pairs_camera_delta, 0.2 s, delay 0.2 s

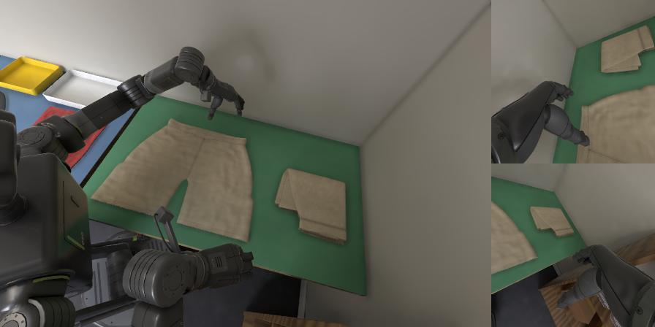R -57 235 530, -11 54 84, 94 -22 26, 90, tips 15 -5 125, 21 100 126, 4 101 125, -12 102 122, -28 102 104. L -73 -175 803, -12 54 84, -94 22 -27, 93, tips 15 7 124, 21 -100 126, 4 -102 125, -12 -102 122, -28 -102 104. Base. Camera 885, 11 -53 -84

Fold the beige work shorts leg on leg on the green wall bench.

R: position x=+13 y=-1 z=+64 rotation rx=-0.4 ry=+1.8 rz=+4.6 grip=-6 thumb thumb_x=+0 thumb_y=+1 thumb_z=-1 index index_x=+0 index_y=-3 index_z=-1 middle middle_x=+0 middle_y=-5 middle_z=+0 ring ring_x=+0 ring_y=-8 ring_z=+0 little little_x=+0 little_y=-5 little_z=+3 | L: position x=+12 y=+9 z=+56 rotation rx=-0.4 ry=+2.0 rz=+3.6 grip=-10 thumb thumb_x=+0 thumb_y=-5 thumb_z=+0 index index_x=+0 index_y=+5 index_z=+0 middle middle_x=+0 middle_y=+6 middle_z=+0 ring ring_x=+0 ring_y=+8 ring_z=+0 little little_x=+0 little_y=+5 little_z=+3 | base forward=+0 left=+0 turn_left=+0.0
